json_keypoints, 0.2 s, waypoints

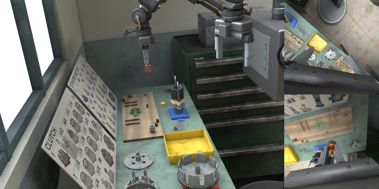R 569 -219 1035, 0 0 -100, 0 -100 0, 20. L 320 271 1160, 0 0 -100, -47 88 0, 110. Base. Camera 638 1266 1490, -2 -92 -39, -99 6 -10
{"right": {"points": [568.3, -218.7, 1155.2, 568.5, -198.6, 1035.2, 568.5, -238.7, 1035.2]}, "left": {"points": [320.3, 270.8, 1280.1, 289.4, 327.9, 1160.0, 350.7, 213.2, 1160.1]}, "base": [0.0, 0.0, 0.000]}

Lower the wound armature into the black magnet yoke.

{"right": {"points": [528.8, -175.3, 1173.0, 528.2, -164.8, 1053.1, 528.2, -185.2, 1053.0]}, "left": {"points": [319.7, 271.0, 1280.1, 288.9, 328.0, 1160.1, 350.2, 213.4, 1160.2]}, "base": [0.1, 0.0, 0.000]}
